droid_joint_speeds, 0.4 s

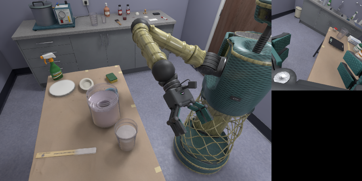R joints 146 61 47 112 -37 -27 142, 748 -199 357, 53 74 -40, 84 -53 13, 112. Torso joints 573. Camera 1099 -239 787, -65 -34 -67, -47 88 1

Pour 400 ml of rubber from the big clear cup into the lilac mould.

[0.37, -0.48, -1.00, 0.37, -0.12, 1.26, 0.51, 0.00, 0.000]
